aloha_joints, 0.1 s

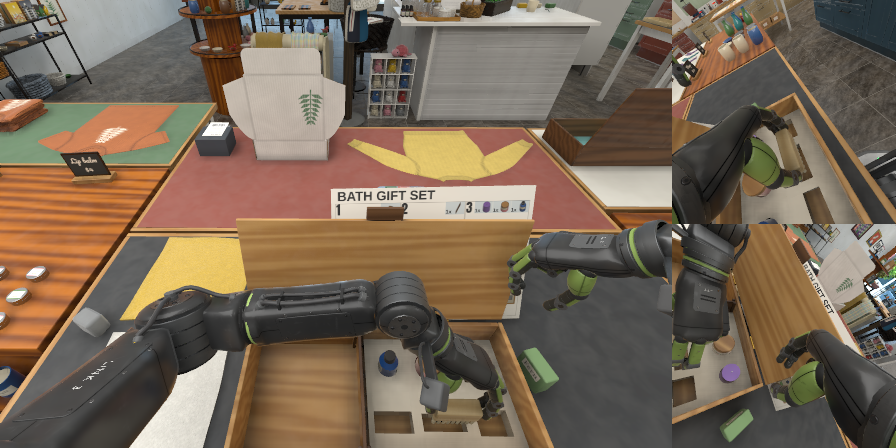R joints 84 90 -83 124 99 -54 -14, 381 -311 232, 1 1 -100, 71 70 1, 30, tips 15 24 124, 24 70 126, 6 69 125, -10 40 66, -21 39 59. L joints 57 2 -81 99 69 -64 4, 260 -188 116, -23 0 -97, 0 100 0, 64, tips 15 -7 125, 24 -86 126, 6 -87 125, -10 -43 56, -22 -42 51. Torso joints 466. Base. Head 0 43. Camera 105 -3 640, 73 0 -68, 0 -100 0
[0.998, 0.027, -1.413, 1.728, 1.205, -1.119, 0.078, 0.67, 0.015, -0.007, 0.125, 0.024, -0.086, 0.126, 0.006, -0.087, 0.125, -0.010, -0.043, 0.056, -0.022, -0.042, 0.051, 1.468, 1.577, -1.453, 2.156, 1.727, -0.941, -0.252, 0.32, 0.015, 0.024, 0.124, 0.024, 0.070, 0.126, 0.006, 0.069, 0.125, -0.010, 0.040, 0.066, -0.021, 0.039, 0.059, 0.466, 0.000, 0.000, 0.000, 0.000, 0.750]

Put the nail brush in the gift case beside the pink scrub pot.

[0.991, 0.027, -1.420, 1.726, 1.190, -1.108, 0.073, 0.52, 0.015, -0.033, 0.122, 0.024, -0.074, 0.125, 0.006, -0.072, 0.122, -0.010, -0.042, 0.056, -0.022, -0.042, 0.051, 1.467, 1.579, -1.454, 2.154, 1.729, -0.940, -0.256, 0.32, 0.015, 0.023, 0.125, 0.024, 0.070, 0.126, 0.006, 0.069, 0.125, -0.010, 0.040, 0.066, -0.021, 0.040, 0.059, 0.466, 0.000, 0.000, 0.000, 0.000, 0.749]
